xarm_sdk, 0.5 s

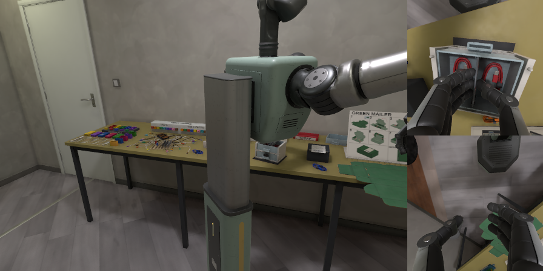R 401 -331 327, -1 0 -100, 0 100 0, 48, tips 0 -34 145, 23 31 147, 0 32 147, -23 32 147. L 428 438 97, 7 -11 -99, -51 85 -13, 0, tips 0 10 144, 23 -8 146, 0 -8 146, -23 -9 146. Base. Camera -495 -739 659, 35 88 -32, 92 -39 -4
right.set_servo_cartesian([401.3, -330.8, 327.3, 179.9, -0.4, -179.8])
right.set_gripper_position(322)
right.move_thumb(0.0, -33.5, 145.2)
right.move_index(23.0, 31.4, 146.6)
right.move_middle(0.0, 32.0, 146.9)
right.move_ring(-23.0, 31.7, 146.6)
left.set_servo_cartesian([428.5, 438.0, 96.8, -172.3, 0.1, -149.3])
left.set_gripper_position(3)
left.move_thumb(0.0, 9.9, 144.4)
left.move_index(23.0, -7.8, 146.1)
left.move_middle(0.0, -8.2, 146.0)
left.move_ring(-23.0, -8.6, 146.3)
base.move(0.0, 0.0, 0.0)

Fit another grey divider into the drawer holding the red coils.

right.set_servo_cartesian([401.2, -329.9, 328.3, 179.9, -0.4, -179.8])
right.set_gripper_position(320)
right.move_thumb(0.0, -34.1, 145.1)
right.move_index(23.0, 31.6, 146.2)
right.move_middle(0.0, 32.3, 146.9)
right.move_ring(-23.0, 31.2, 146.6)
left.set_servo_cartesian([425.8, 436.4, 120.8, -173.4, -0.1, -149.7])
left.set_gripper_position(108)
left.move_thumb(0.0, 18.5, 144.2)
left.move_index(23.0, -15.3, 146.3)
left.move_middle(0.0, -15.7, 146.1)
left.move_ring(-23.0, -16.1, 146.4)
base.move(0.0, -0.1, 0.0)
